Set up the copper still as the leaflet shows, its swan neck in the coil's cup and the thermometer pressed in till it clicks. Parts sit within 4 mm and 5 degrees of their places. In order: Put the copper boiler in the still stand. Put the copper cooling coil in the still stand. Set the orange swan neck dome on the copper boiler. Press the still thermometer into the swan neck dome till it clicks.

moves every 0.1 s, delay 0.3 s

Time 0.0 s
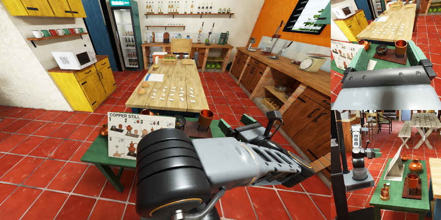C539 R568581333476507597597498525094e502547270

hold
B500500502
B500500509
B500500519
B500500529
B500500538
B500500546
R499500500 B500500554
B500500561
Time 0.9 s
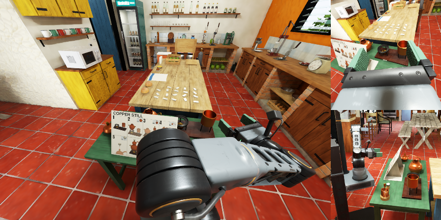C539 R568581333476507597597498525094e502547270

B500500567
B500500572
B500500576
B500500580
R500500501 B500500583
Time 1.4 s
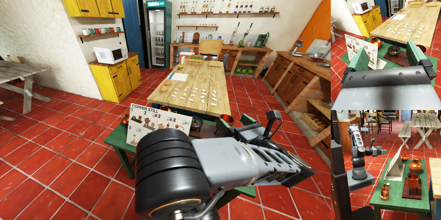C539 R568581333476507597597498525094e502547269

B500500585
B500500585
B500500584
B500500582
B500500579
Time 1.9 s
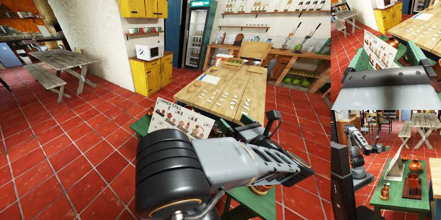C539 R568581333476507597597498525094e502547270

B500500575
B500500570
B500500564
B500500557
B500500550
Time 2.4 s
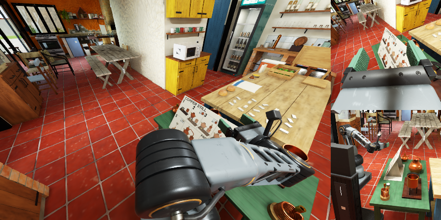C539 R568581333476507597597498525094e502547270

B500500542
B500500533
R501500499 B500500524
B500500515
B501500506
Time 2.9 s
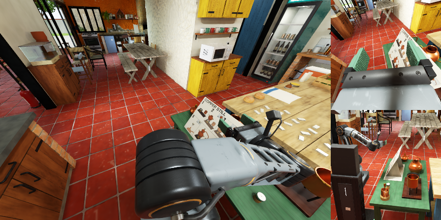C539 R568581333476507597597498525094e502547270

B510500500
B525500499
B541500499
B551500499
B555500499
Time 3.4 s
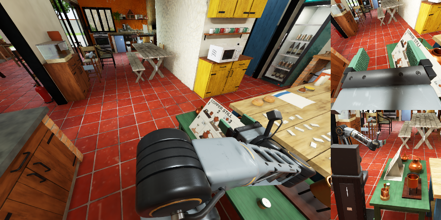C539 R568581333476507597597498525094e502547271

B552500499
B543500500
B530500500
hold
B503500495
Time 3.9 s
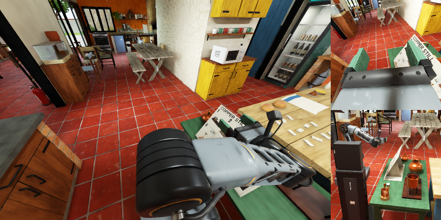C539 R568581333476507597597498525094e502547270

B499500486
B500500475
B500500465
B500500456
R501500500 B500500448
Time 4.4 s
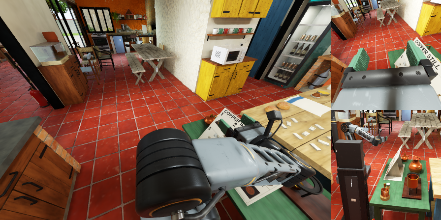C539 R568581333476507597597498525094e502547270

B500500440
B500500433
B499500428
B500500424
B500500420
